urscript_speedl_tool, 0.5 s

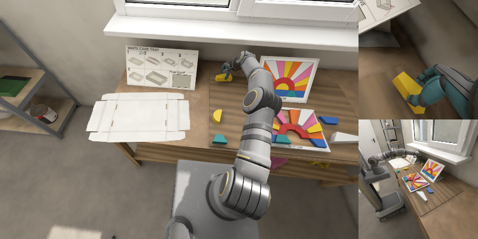R 271 628 680, 0 100 0, -19 0 98, 30, tips 13 16 105, 17 58 105, 3 60 105. Base. Camera 691, 0 86 51, 100 0 0

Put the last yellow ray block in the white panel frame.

speedl(in_tool([-0.042, -0.229, -0.081, 0.01, 0.00, -1.19]), a=5)
rq_move(206)
set_thumb([0.000, 0.000, 0.000])
set_index([0.000, 0.000, 0.000])
set_middle([0.000, 0.000, 0.000])
set_base([0.000, 0.000, 0.000])
